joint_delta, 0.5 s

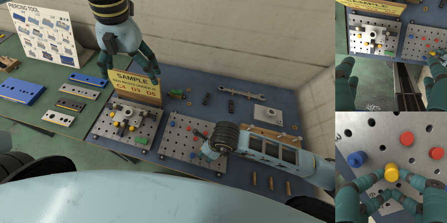R joints 31 49 -73 134 -139 93 -73, 274 -137 48, 4 -2 -100, 87 -48 4, 17, tips 19 -15 130, 19 18 130, -19 6 127, -19 -5 127. L joints 115 48 -87 119 116 -100 164, 362 143 376, 0 0 -100, 0 -100 0, 112, tips 19 66 131, 19 -66 131, -19 -66 131, -19 66 131. Torso joints 813. Base. Camera 118 10 635, 48 7 -87, 15 -99 0

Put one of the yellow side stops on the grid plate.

R499498499498498499500518t500490501i500510501m500514503r500485503 B500500500
